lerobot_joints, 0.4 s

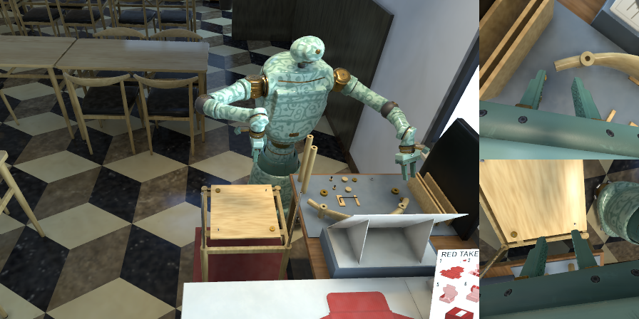R joints 101 67 -81 114 136 -122 8, 446 -327 998, 1 0 -100, -99 14 -1, 36. L joints 70 50 -52 86 79 -93 -114, 647 382 930, 50 10 -86, 19 -98 0, 39. Torso joints 276. Base. Camera 1566 -725 1976, -73 21 -65, 24 97 5
{"right_j1.pos": 100.5, "right_j2.pos": 67.1, "right_j3.pos": -80.8, "right_j4.pos": 114.5, "right_j5.pos": 135.6, "right_j6.pos": -121.9, "right_j7.pos": 7.7, "right_grip.pos": 33, "left_j1.pos": 69.5, "left_j2.pos": 50.3, "left_j3.pos": -51.6, "left_j4.pos": 86.2, "left_j5.pos": 78.6, "left_j6.pos": -93.2, "left_j7.pos": -113.7, "left_grip.pos": 36, "t1.pos": 276.1, "forward.pos": 0.0, "left.pos": 0.0, "turn_left.pos": 0.0}

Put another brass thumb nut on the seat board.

{"right_j1.pos": 100.5, "right_j2.pos": 67.1, "right_j3.pos": -80.8, "right_j4.pos": 114.5, "right_j5.pos": 135.6, "right_j6.pos": -121.9, "right_j7.pos": 7.6, "right_grip.pos": 33, "left_j1.pos": 57.6, "left_j2.pos": 53.2, "left_j3.pos": -51.9, "left_j4.pos": 84.2, "left_j5.pos": 69.7, "left_j6.pos": -75.7, "left_j7.pos": -121.5, "left_grip.pos": 36, "t1.pos": 276.1, "forward.pos": 0.0, "left.pos": 0.2, "turn_left.pos": 0.0}
